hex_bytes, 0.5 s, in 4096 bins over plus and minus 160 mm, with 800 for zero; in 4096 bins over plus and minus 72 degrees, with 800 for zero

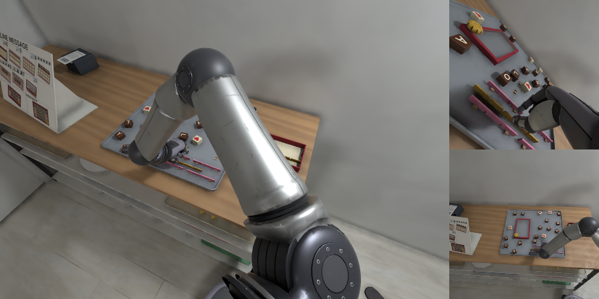R -159 584 427, 5 100 8, 50 -9 86, 2, tips 12 29 105, 13 50 106, 6 37 62, -8 34 55. Base. Head -46 52. Camera 1427, 0 78 62, 100 0 0

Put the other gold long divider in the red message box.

8128068DC800800800F9A800800800800800800800800800800800800800800800800800
